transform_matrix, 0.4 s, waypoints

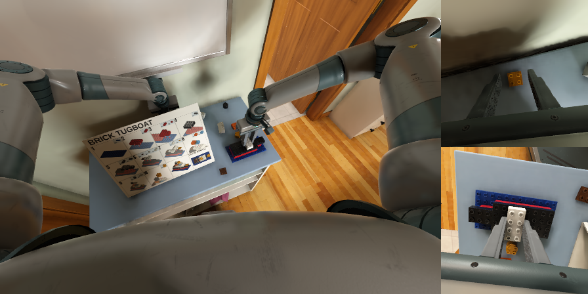R 502 -169 73, 0 0 -100, -28 96 0, 30. L 711 219 48, 30 6 -95, 21 -98 0, 52. Base. Head -5 61. Camera 122 -6 723, 49 -4 -87, -9 -100 0
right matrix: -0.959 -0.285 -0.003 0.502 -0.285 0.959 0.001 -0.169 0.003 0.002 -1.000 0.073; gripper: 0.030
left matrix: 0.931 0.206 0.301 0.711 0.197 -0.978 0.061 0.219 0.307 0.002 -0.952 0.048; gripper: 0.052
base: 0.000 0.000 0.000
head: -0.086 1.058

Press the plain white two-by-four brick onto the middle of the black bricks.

right matrix: -0.959 -0.284 -0.001 0.502 -0.284 0.959 0.006 -0.169 0.000 0.006 -1.000 0.063; gripper: 0.020
left matrix: 0.931 0.206 0.301 0.712 0.197 -0.978 0.061 0.219 0.307 0.002 -0.952 0.049
